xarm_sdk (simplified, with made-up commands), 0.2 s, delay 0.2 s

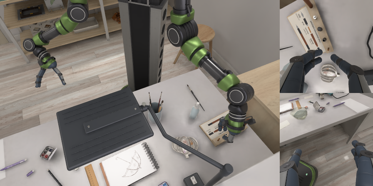R 380 -369 94, 66 35 -67, 45 -89 -3, 126, tips 0 -75 146, 12 74 147, -12 74 147. L 343 571 110, -9 -4 -99, 92 37 -10, 21, tips 0 20 146, 12 -18 146, -12 -18 146. Base. Camera 829 384 922, -55 -25 -80, -38 93 -3
right.set_servo_cartesian([379.8, -369.2, 94.2, -177.6, -48.2, 24.7])
right.set_gripper_position(850)
right.move_thumb(0.0, -74.8, 145.6)
right.move_index(11.5, 73.6, 146.7)
right.move_middle(-11.5, 73.6, 146.7)
left.set_servo_cartesian([342.6, 570.6, 109.8, -174.2, 0.0, 112.0])
left.set_gripper_position(141)
left.move_thumb(0.0, 19.7, 145.8)
left.move_index(11.5, -18.3, 146.4)
left.move_middle(-11.5, -18.3, 146.3)
base.move(0.0, 0.0, 0.0)

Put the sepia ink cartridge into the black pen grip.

right.set_servo_cartesian([380.1, -369.3, 94.1, -177.5, -48.2, 24.6])
left.set_servo_cartesian([346.2, 564.5, 69.4, -174.6, 0.2, 111.5])
left.set_gripper_position(108)
left.move_thumb(0.0, 15.2, 144.3)
left.move_index(11.5, -16.3, 145.9)
left.move_middle(-11.5, -16.3, 145.9)
